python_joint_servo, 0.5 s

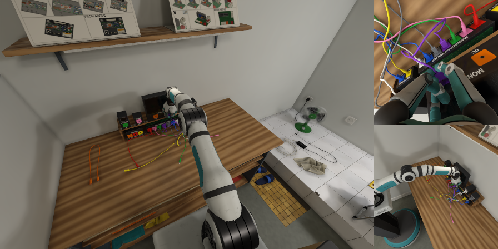R joints 7 66 43 5 54 -10, 864 -80 153, 30 4 -95, 96 1 30, 34, tips 0 28 99, 10 -4 148, 19 16 146, -14 17 147, -9 -4 147. Torso joints 714. Base. Camera 20 152 866, 67 -30 -68, -41 -91 0
arm.servo_j([0.122, 1.149, 0.752, 0.089, 0.946, -0.178])
arm.gripper.move(0.034)
arm.move_thumb(0.000, 0.028, 0.099)
arm.move_index(0.010, -0.004, 0.148)
arm.move_middle(0.019, 0.016, 0.146)
arm.move_ring(-0.014, 0.017, 0.147)
arm.move_little(-0.009, -0.004, 0.147)
torso.move(0.714)
base.move(0.000, 0.000, 0.000)

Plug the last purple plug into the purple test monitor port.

arm.servo_j([0.125, 1.136, 0.780, 0.092, 0.929, -0.184])
arm.gripper.move(0.020)
arm.move_index(0.005, 0.001, 0.144)
arm.move_middle(0.015, 0.016, 0.145)
arm.move_ring(-0.008, 0.017, 0.146)
arm.move_little(-0.005, -0.003, 0.144)
